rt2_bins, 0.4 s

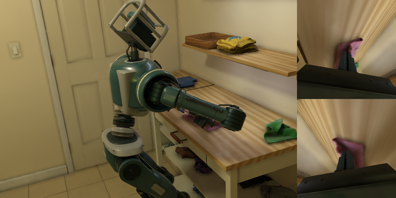R 400 -31 823, 63 40 -67, -70 -8 -71, 3. L 350 199 824, 69 -30 -65, 70 7 71, 3. Base. Camera -376 -1358 1524, 30 89 -33, 93 -35 -9

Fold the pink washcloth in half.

0 123 128 126 128 128 128 253 125 127 126 127 135 127 248 128 128 128
